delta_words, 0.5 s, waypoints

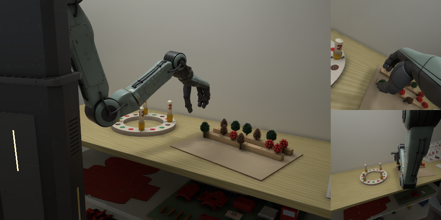R 137 358 1378, 10 99 10, 73 -14 67, 53, tips 19 20 148, 31 92 150, 8 93 150, -13 49 79. Base. Camera 506, 0 26 96, 100 -1 0

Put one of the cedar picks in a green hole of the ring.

R right 39 down 43 near 19 cw 1 tipright 1 open 1t500500500i500500500m500500500r500500499 B500500500
